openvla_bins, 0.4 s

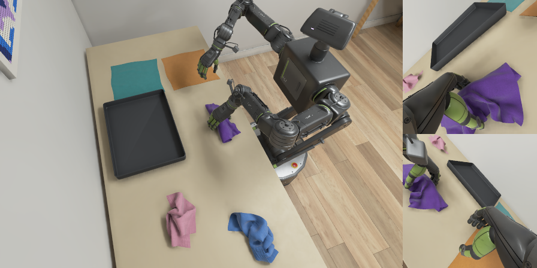R 45 -323 1308, 1 53 85, -77 54 -33, 54, tips 15 13 124, 21 82 125, 4 82 125, -13 82 122, -27 84 109. L 96 -68 1257, 8 49 87, 94 -33 9, 90, tips 15 6 124, 21 -99 126, 4 -100 125, -13 -100 122, -28 -102 104. Base. Camera 1835, 0 -52 -85

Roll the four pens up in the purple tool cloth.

128 128 128 128 128 128 144 128 128 128 128 128 128 128 128 128 128 128 128 128 128 128 124 130 129 126 126 129 188 128 117 129 128 134 129 128 132 129 128 135 128 128 136 131 128 128 128
